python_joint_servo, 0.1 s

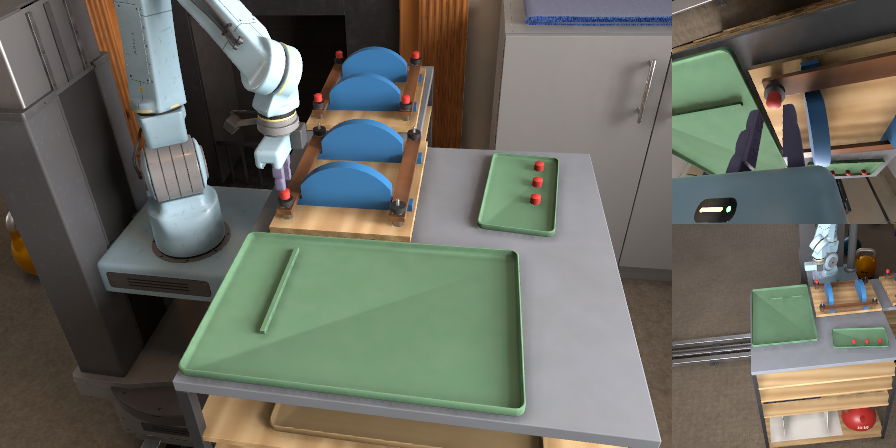R joints 59 -9 37 134 -10 62 -44, 317 -79 99, 0 0 -100, -1 100 0, 24. Torso joints 238. Base. Camera 638 -971 654, -21 79 -58, 98 21 -6
arm.servo_j([1.032, -0.163, 0.654, 2.346, -0.174, 1.085, -0.760])
arm.gripper.move(0.024)
torso.move(0.238)
base.move(0.000, 0.000, 0.000)

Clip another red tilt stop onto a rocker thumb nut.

arm.servo_j([1.007, -0.173, 0.666, 2.227, -0.224, 1.237, -0.756])
arm.gripper.move(0.027)
